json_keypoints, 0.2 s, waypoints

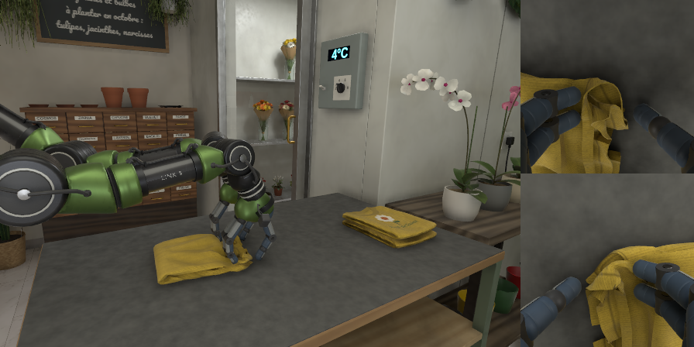R 753 -36 828, -16 4 -99, -99 -7 15, 46, tips 0 -32 145, 12 31 147, -12 31 147. L 746 84 828, -15 -6 -99, 99 4 -16, 46, tips 0 32 145, 12 -31 146, -12 -31 146. Base. Camera 571 -671 1166, 31 93 -22, 95 -32 1
{"right": {"points": [771.6, -41.1, 946.7, 785.2, -33.9, 823.2, 720.3, -38.6, 833.4], "thumb": [0.0, -32.1, 145.4], "index": [11.5, 30.8, 146.6], "middle": [-11.5, 31.0, 146.7]}, "left": {"points": [764.9, 91.0, 946.0, 779.1, 85.3, 822.5, 713.8, 82.4, 832.9], "thumb": [0.0, 32.1, 145.3], "index": [11.5, -31.2, 146.2], "middle": [-11.5, -31.2, 146.3]}, "base": [0.0, 0.0, 0.000]}

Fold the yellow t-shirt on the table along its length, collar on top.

{"right": {"points": [771.4, -40.5, 945.0, 785.1, -33.3, 821.5, 720.0, -38.0, 831.7], "thumb": [0.0, -32.4, 145.4], "index": [11.5, 31.0, 146.6], "middle": [-11.5, 31.2, 146.7]}, "left": {"points": [764.5, 91.1, 944.2, 778.7, 85.3, 820.6, 713.3, 82.5, 831.0], "thumb": [0.0, 32.3, 145.3], "index": [11.5, -31.4, 146.2], "middle": [-11.5, -31.3, 146.3]}, "base": [0.0, 0.1, 0.000]}
